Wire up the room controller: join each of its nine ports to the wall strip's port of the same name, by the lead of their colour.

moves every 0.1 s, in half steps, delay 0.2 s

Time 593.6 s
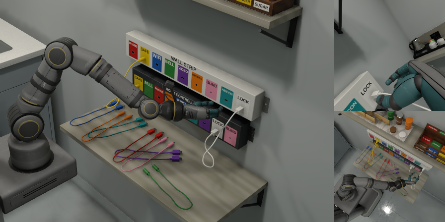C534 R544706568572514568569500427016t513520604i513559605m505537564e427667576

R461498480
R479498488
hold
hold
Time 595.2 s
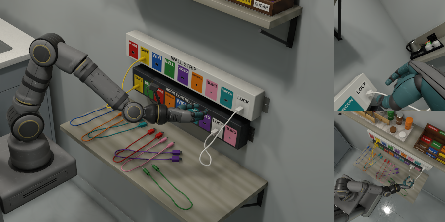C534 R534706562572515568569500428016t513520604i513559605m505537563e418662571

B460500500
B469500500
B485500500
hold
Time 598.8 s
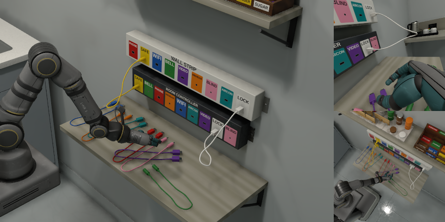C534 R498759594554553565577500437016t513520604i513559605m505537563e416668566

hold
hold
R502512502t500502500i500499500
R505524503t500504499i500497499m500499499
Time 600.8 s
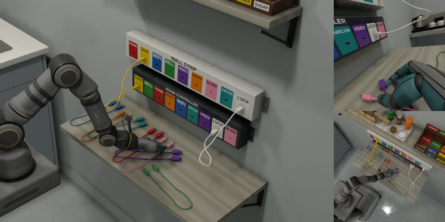C534 R505774605553552566578500437012t513522604i513557605m505537562e428681574

R533532546
R523534532
R514532515
R505520505
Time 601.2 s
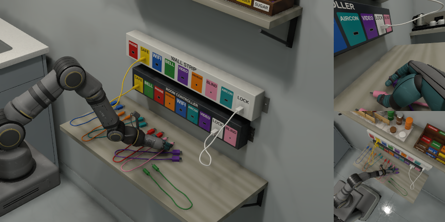C534 R511779613554555563576500435013t513522604i513557605m505537562e430686580

R500510502
R500502500
Rt500503500i500497500
Rt500505500i500495500
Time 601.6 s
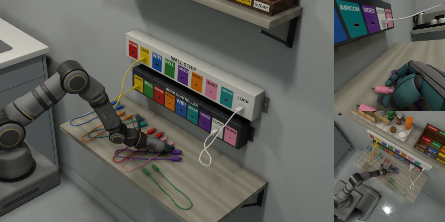C534 R512782614554555563576500435012t513522604i513557605m505537562e432690581

Ri500494500
Rt500504500i500494500
Rt500504500i501494500
Rt500504500i501494500
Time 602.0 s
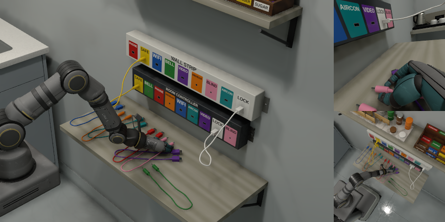C534 R512782614554555563576500435006t513526604i513552606m505537562e432691581

Rt500502500i501496499
Rt500506498i501493497m500500499
Rt500507497i501492496m500500497
Ri501493497
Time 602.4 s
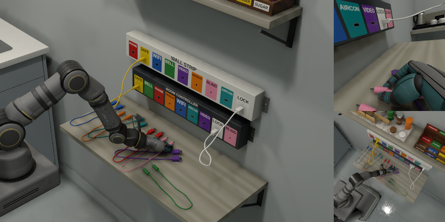C534 R512782614554555563576500435004t513527605i513549606m505537562e432691581

Rt501509498i502492498m500500497
Ri501492498m500500497
Rt501509498
hold
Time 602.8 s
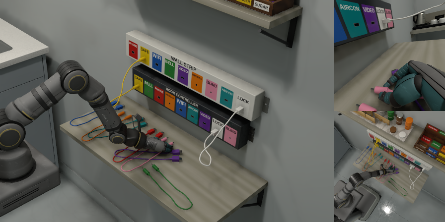C534 R512782614554555563576500435003t513527604i514548606m505537559e432691581

Rm500500498
Rt500506498i501494498m500500498
hold
R500496498
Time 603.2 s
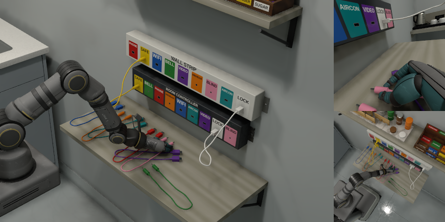C534 R512782614554555563576500435003t513527605i513548606m505537556e432691581

R495484495507498494500
R489468488515496486500
R484452481526488478500
R480440476537480471500
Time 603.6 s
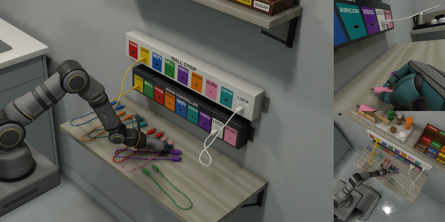C534 R511781614555553565576500436003t512527604i513548606m505537555e432690581

R475432473546470467500t501507498i501493498m500500501
R471428472554462467500t501508498i501492498m500500501
R469428472557454471500t502509497i502491497m500500499
R469426472558450475500t502510497i502490496m500500498
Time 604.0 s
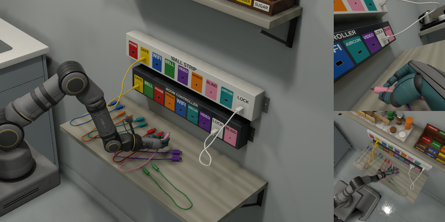C534 R508769610552527581584500446003t512527604i513548606m505537556e433687574

R470424474555448480500t502511497i502489496
R470418474554446484500t501512497i501488496m500501498
R470410478551442489500
R470404478546442494500
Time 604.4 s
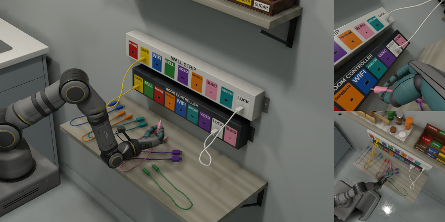C534 R501755606527490596596501473003t513527604i514548606m505537554e437688564

R471392480541442499500
R469382482535446502500
R470372484530454504500
R470364486523462503500
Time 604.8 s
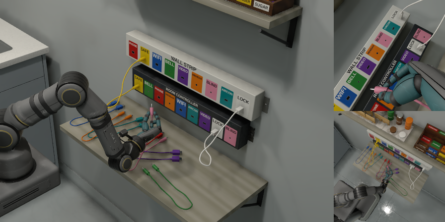C534 R495736602493463593600501508003t513528605i513548606m505538553e437687557

R473360488517474502500
R475364489513484503500
R479376490509494502500
R484388491506502501500
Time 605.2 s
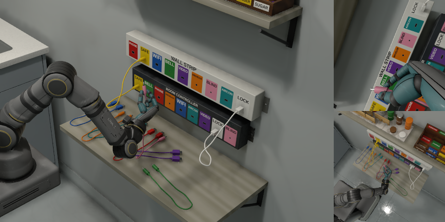C534 R489712599475451583596501529003t513528605i513548606m505538553e429677553

R487404495504510501500
R489414496502514502500
R491422498502516500500
R493426497502518500500
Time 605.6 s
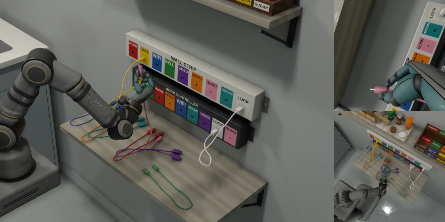C534 R486692598477448582596501527003t513528605i513548606m505538553e415667553

R493430497502520500500t502509497i502491497
R493430497502522500500t502506498i501494498
R493432497500524500500m500499501
R493432497500526500500m500499502
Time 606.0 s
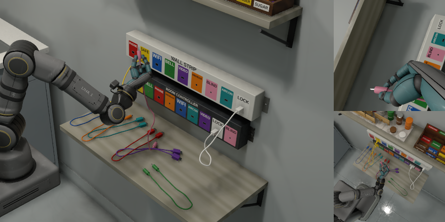C534 R485679597486447584599500517003t513528605i513548606m505538553e403661554

R493430497500530500500i501494498
R494426499500534500500t500506499m500500502
R494416499500540500500
R494412501500544500500
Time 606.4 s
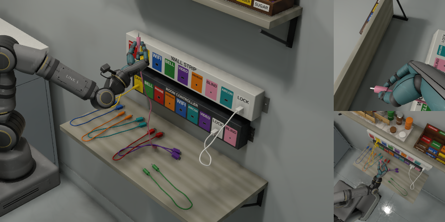C534 R484667597500447585600500500003t514527604i513549606m505537555e390658554

R492410502502548500500
R492418502502546500500t501507498
R494432501500540502500t501508498i501493498
R497450503500530502500t501509497i501491497m500500499
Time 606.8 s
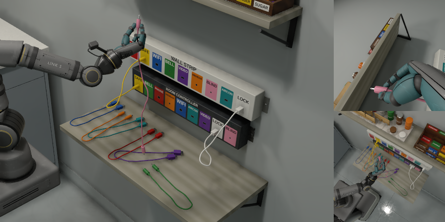C534 R483651597523446581596500473003t513527605i513549606m505537556e375658555

Rt501506498i501494498
R502488502
R504496499500502500500m500500501
hold
